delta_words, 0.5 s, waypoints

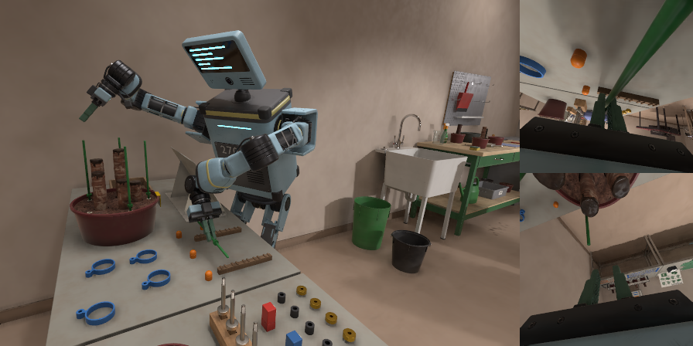R -627 95 1040, -58 77 -27, 42 0 -91, 24. L -146 470 891, 36 71 -60, 86 0 50, 7. Base. Camera 1301, 1 25 97, 100 -4 0

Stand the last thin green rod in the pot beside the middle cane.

R right 0 L right 86 up 120 near 58 tipaway 26 ccw 7 tipleft 18 close 7 B500500500
